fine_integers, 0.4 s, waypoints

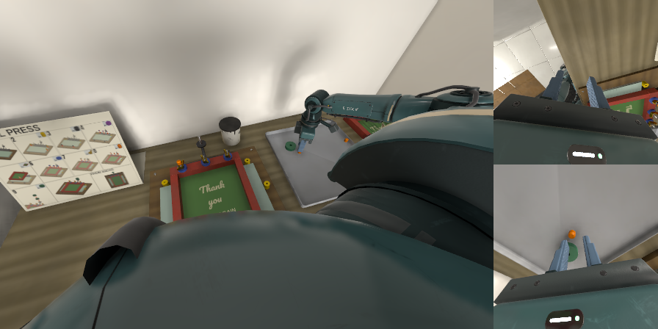R 390 -485 853, 0 -1 -100, -69 72 -1, 28. L 318 351 1036, -1 0 -100, 71 -71 -1, 45. Base. Head -31 53. Camera 93 -38 1366, 52 -31 -80, -51 -86 0
39026,-48537,85295,11688,-29107,181,2801,31822,35061,103644,-28948,-11986,134,4529,0,0,0,-5399,9251

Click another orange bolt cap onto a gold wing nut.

39010,-49309,83036,11693,-29104,178,2801,31819,35062,103643,-28948,-11988,134,4529,-3,-5,-1,-5392,9249
